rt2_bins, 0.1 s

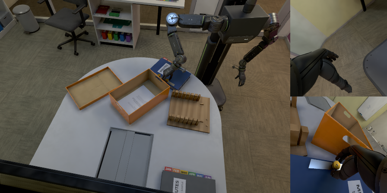R 274 -553 814, 0 0 -100, 30 -96 0, 32, tips 13 16 104, 20 61 105, 5 61 105, -8 34 51, -18 33 46. L 106 245 502, 0 0 -100, -100 0 0, 81, tips 13 10 103, 18 -89 104, 3 -90 105, -11 -90 102, -24 -88 86. Base. Camera 1180 -836 1914, -57 7 -82, 10 100 1

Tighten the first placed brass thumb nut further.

0 129 128 128 128 128 138 153 128 128 128 128 128 128 128 128 128 128 128 129 128 128 128 128 128 128 128 128 128 0 128 128 128 128 128 128 128 128 128 128 128 128 128 128 128 128 128 128
